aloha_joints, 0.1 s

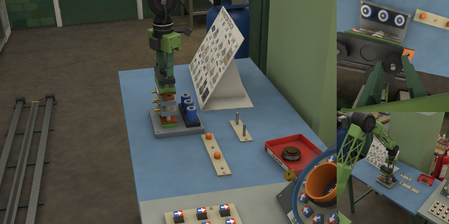R joints 2 29 110 0 40 -31, 770 -30 209, 0 0 -100, 47 -88 0, 34. Torso joints 610. Base. Camera 592 -1401 793, 11 88 -46, 99 -16 -5
[0.043, 0.509, 1.926, 0.000, 0.707, -0.536, 0.33, 0.610, 0.000, 0.000, 0.000]

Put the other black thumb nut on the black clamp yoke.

[0.043, 0.513, 1.933, 0.001, 0.696, -0.537, 0.00, 0.610, 0.000, 0.000, 0.000]
